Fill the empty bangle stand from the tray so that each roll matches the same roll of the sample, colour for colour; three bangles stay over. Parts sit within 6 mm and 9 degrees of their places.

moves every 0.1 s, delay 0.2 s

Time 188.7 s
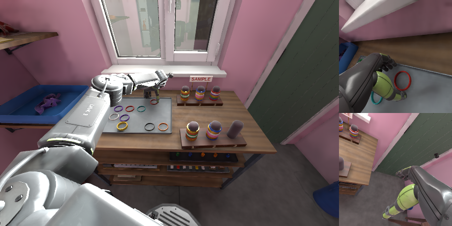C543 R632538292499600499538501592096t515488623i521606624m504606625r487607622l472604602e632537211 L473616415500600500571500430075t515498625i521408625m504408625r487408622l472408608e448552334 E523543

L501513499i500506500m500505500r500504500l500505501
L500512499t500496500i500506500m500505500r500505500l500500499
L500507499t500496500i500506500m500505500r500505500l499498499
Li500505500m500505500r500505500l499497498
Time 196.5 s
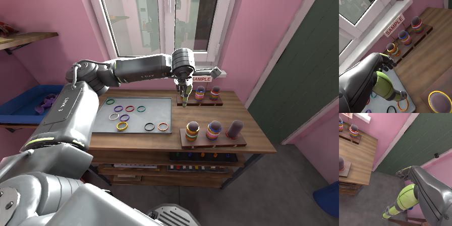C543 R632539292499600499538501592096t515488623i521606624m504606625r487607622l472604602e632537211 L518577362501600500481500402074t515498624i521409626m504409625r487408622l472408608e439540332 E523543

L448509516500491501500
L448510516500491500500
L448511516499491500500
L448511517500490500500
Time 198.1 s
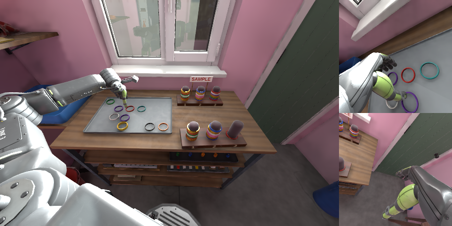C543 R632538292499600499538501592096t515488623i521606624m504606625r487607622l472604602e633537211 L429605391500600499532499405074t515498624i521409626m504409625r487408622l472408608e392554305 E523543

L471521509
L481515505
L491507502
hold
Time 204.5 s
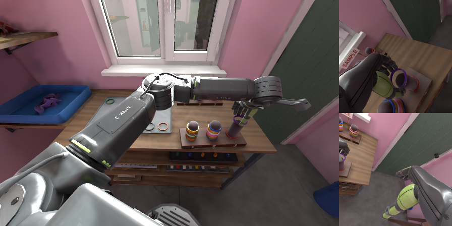C543 R632538292499600499538501592096t515488623i521606624m504606625r487607622l472604602e632536211 L583589340500600499455499410053t517487625i521420625m504420625r487425622l472410609e494545323 E523543

L497498500t499488499
hold
L498499500
hold
hold
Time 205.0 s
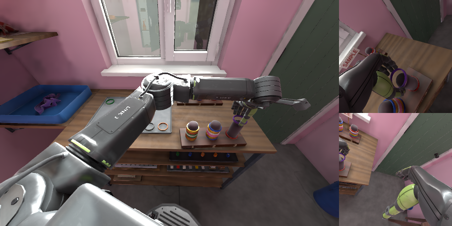C543 R632538292499600499538501592096t515488623i521606624m504606625r487607622l472604602e632536211 L582589340500600499455500410053t516488625i521420625m504420625r487425622l472410609e494545323 E523543

L499504499
L499510499
L499519498
L499526499
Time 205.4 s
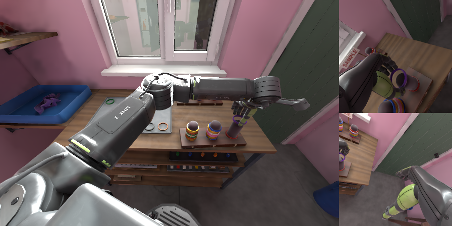C543 R632538292499600499538501592096t515488623i521606624m504606625r487607622l472604602e632537211 L582591340500600499456500410053t516488625i521420625m504420625r487425622l472410609e494546323 E523543

L499531499
L498532500
L498530500
L498524500
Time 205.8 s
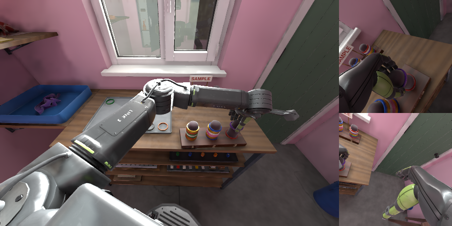C543 R632538292499600499538501592096t515488623i521606624m504606625r487607622l472604602e632537212 L582602340500600499455499410053t516488625i521420625m504420625r487425622l472410609e494552324 E523543

L499516500
L499510500
hold
L498501500
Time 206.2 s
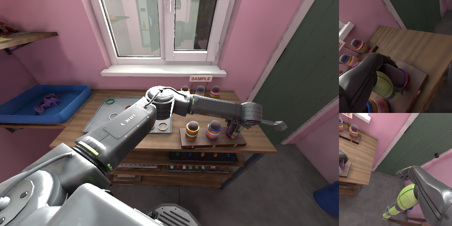C543 R632538292499600499538501592096t515488623i521606624m504606625r487607622l472604602e632537212 L582612340500600499455499410053t516488625i521420625m504420625r487425622l472410609e494557323 E523543

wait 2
L498500500t500494500i500503500m500502500
L498499500t500499500i500500501m500501500
Lt500502500i500498500m500498500r500498500l500498499
L498497500t500504500i500496500m500496500r500495500l500496498
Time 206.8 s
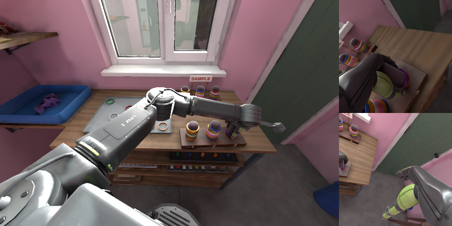C543 R632538292499600499538501592096t515488623i521606624m504606625r487607622l472604602e632537212 L582613340500600500455500410054t516488625i521420625m504420625r487425622l472410609e494557323 E523543

L499488500m500496500l500498499
L499477500500500500500l500501500e500491500
L499461499m500498500r500494500l499503501e500484500
L496451500t499500500r500493500l499501500
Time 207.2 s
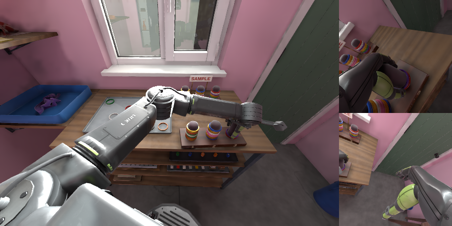C543 R632538292499600499538501592096t515488623i521606624m504606625r487607622l472604602e632536211 L582608340500600500456500410061t516492625i521416625m504416626r488421622l473411609e494554323 E523543

L482455507l500501500
L464469513
L453481518500499500500l500500499
L448489520500498500500l499495498
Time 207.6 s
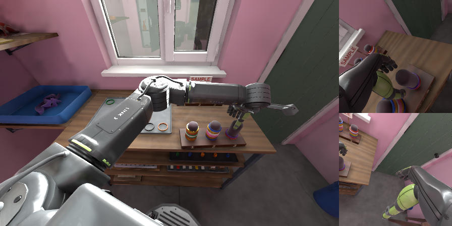C543 R632539292499600499538501592096t515488623i521606624m504606625r487607622l472604602e632537211 L577593342500600500456500410062t515492625i521415625m504415626r487414622l473417611e491548325 E523543

L447494520500497500500
L447496520499496500500
L448499520499495501500
L448500520500495501500
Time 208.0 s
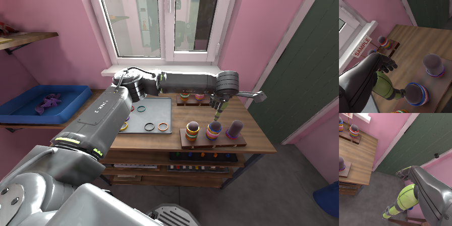C543 R632539292499600499538501592096t515488623i521606624m504606625r487607622l472604602e632537211 L553589351500600500460500409062t515492625i521415625m504415626r487414622l474417611e465545333 E523543

L447501520500495500500
L447501521500495500500
L448502520500494500500
L448502520500494501500
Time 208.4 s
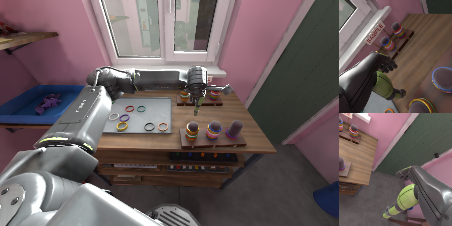C543 R632539292499600499538501592096t515488623i521606624m504606625r487607622l472604602e632537211 L531589360500600500467500406062t515492625i521415625m504415626r487414622l474416611e445546334 E523543

L448503520499494501500
L448504520499494500500
L447504521500493500500
L447504521500493500500
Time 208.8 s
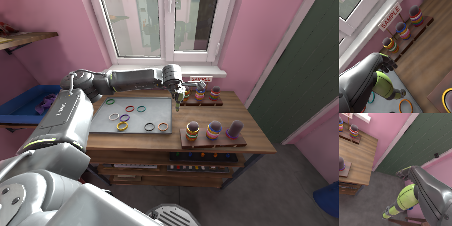C543 R632539292499600499538501592096t515488623i521606624m504606625r487607622l472604602e632537211 L509591369500600500475500403062t515492625i521415625m504415626r487414622l474416611e427548330 E523543

L448505520500493500500
L448505520500493500500
L448506520500493500500
L448506520500493500500
